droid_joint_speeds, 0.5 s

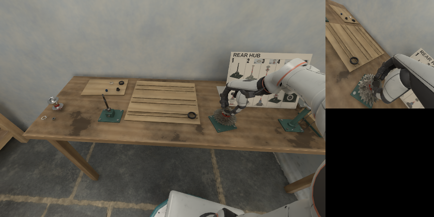R joints 15 -5 116 21 57 -82, 555 -15 113, 0 1 -100, 85 53 0, 35, tips 22 38 176, 34 92 177, 9 96 178, -15 61 80, -31 60 72. Torso joints 357. Base. Camera 18 176 604, 67 17 -72, 25 -97 0

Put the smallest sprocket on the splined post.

[0.00, 0.02, 0.04, 0.05, -0.06, -0.03, 0.85, 0.000, 0.000, 0.000, 0.000, 0.000, 0.000, 0.000, 0.000, 0.000, 0.000, 0.000, 0.000, 0.000, 0.000, 0.000, 0.000, 0.000, 0.000, 0.000]
